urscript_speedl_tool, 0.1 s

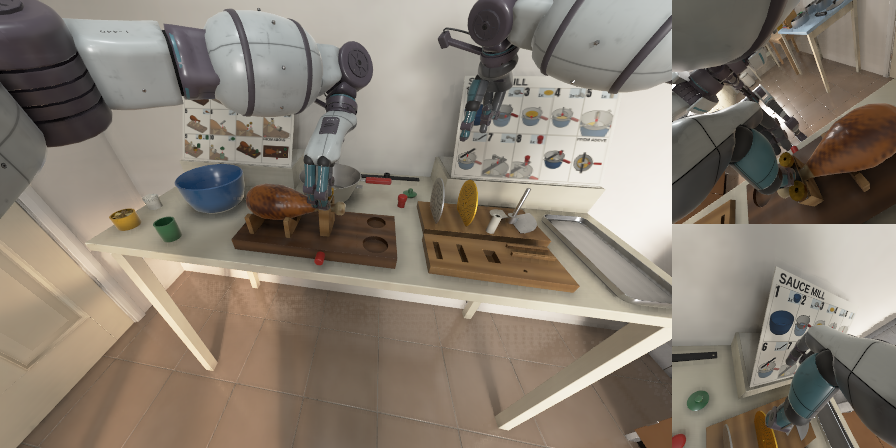R 368 151 624, 1 100 -1, 77 0 64, 59, tips 21 4 153, 21 112 155, 9 54 93. L -27 248 443, 0 100 1, 24 0 97, 33, tips 21 -31 153, 33 -84 154, 9 -85 155. Base. Head 0 36. Camera 393, 0 59 80, 100 0 0

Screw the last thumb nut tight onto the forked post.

speedl(in_tool([0.000, 0.000, 0.000, 0.00, 0.00, 0.00]), a=5) # right
rq_move(129) # right
set_thumb([0.000, 0.000, 0.000]) # right
set_index([0.000, 0.000, 0.000]) # right
set_middle([0.000, 0.000, 0.000]) # right
speedl(in_tool([0.009, 0.001, -0.015, -0.01, 0.03, -1.95]), a=5) # left
rq_move(181) # left
set_thumb([0.000, 0.000, 0.000]) # left
set_index([0.000, 0.000, 0.000]) # left
set_middle([0.000, 0.000, 0.000]) # left
set_base([0.000, 0.000, 0.00])
set_head([0.00, 0.00])
